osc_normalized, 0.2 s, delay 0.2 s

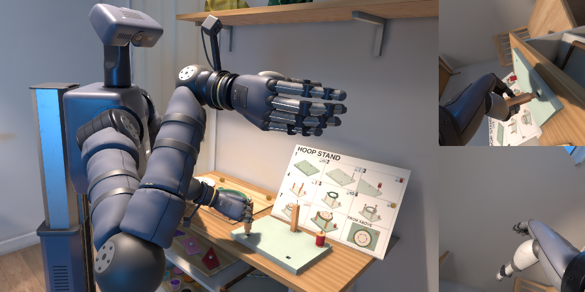R 428 -470 555, 99 -13 0, -13 -99 -7, 96, tips 15 -12 123, 21 106 124, 4 106 125, -13 107 122, -28 104 102. L 443 42 89, 70 52 -50, -60 80 0, 5, tips 16 -31 124, 17 -59 126, 6 -45 63, -10 -43 56, -22 -41 51. Base. Camera 227 -932 600, 11 96 -26, 99 -10 4

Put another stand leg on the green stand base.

[0.000, 0.000, 0.000, 0.000, 0.000, 0.000, -1.00, 0.000, 0.000, 0.000, 0.000, 0.000, 0.000, 0.000, 0.000, 0.000, 0.000, 0.000, 0.000, 0.000, 0.000, 0.000, 0.014, 0.011, -0.019, 0.013, -0.006, -0.015, 1.00, 0.000, 0.000, 0.000, 0.000, 0.000, 0.000, 0.000, 0.000, 0.000, 0.000, 0.000, 0.000, 0.000, 0.000, 0.000, 0.000, 0.000, 0.000]
